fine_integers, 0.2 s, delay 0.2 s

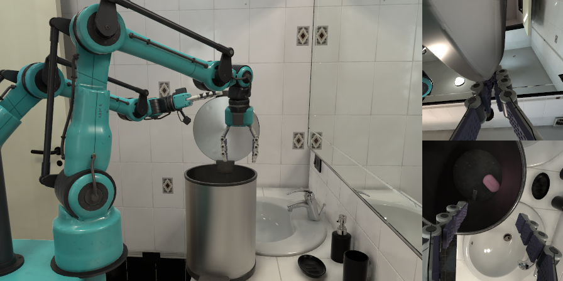R 375 -530 414, 11 -2 -99, -9 -100 1, 78. L 564 -448 611, -8 -97 22, 100 -9 -3, 4. Camera -649 -529 659, 98 9 -18, 9 -100 -1
37453,-53013,41401,31196,-1341,1784,7845,56399,-44783,61100,10805,10285,-13978,421

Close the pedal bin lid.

32241,-62549,44350,31184,-1581,1614,8745,47732,-43973,60099,12447,7653,-11833,0
